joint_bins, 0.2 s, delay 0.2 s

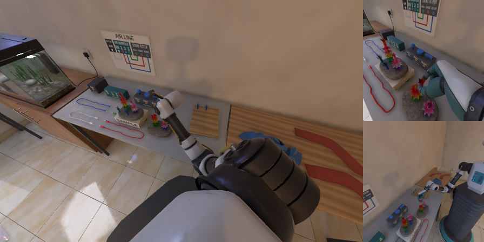R joints 15 11 108 9 -75 50, 552 -264 175, 31 43 -85, 81 -58 0, 1, tips 15 34 124, 16 57 125, 6 44 68, -10 41 60, -22 41 55. Torso joints 408. Base. Head -40 51. Camera 54 -53 705, 48 -40 -78, -64 -77 0

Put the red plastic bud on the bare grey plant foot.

132 118 123 119 129 124 0 128 128 128 128 128 128 128 128 128 128 128 128 128 128 128 128 128 128 128 128 128
